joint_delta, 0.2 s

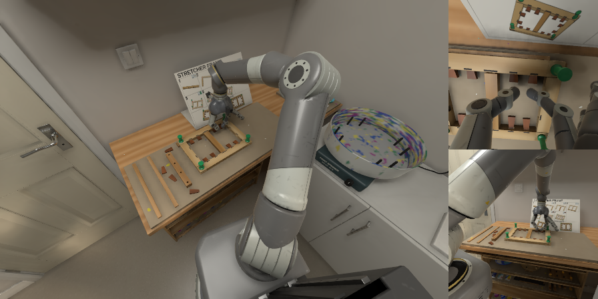R joints 44 43 52 91 -57 76 68, 642 -83 62, 0 2 -100, 30 -95 -2, 12, tips 0 -19 176, 30 125 157, 0 17 178, -30 124 157. Torso joints 707. Camera 11 130 690, 59 -22 -78, -35 -94 0

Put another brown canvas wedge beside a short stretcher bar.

R501498500499501503498501t500499499i500500500m500500500r500500500
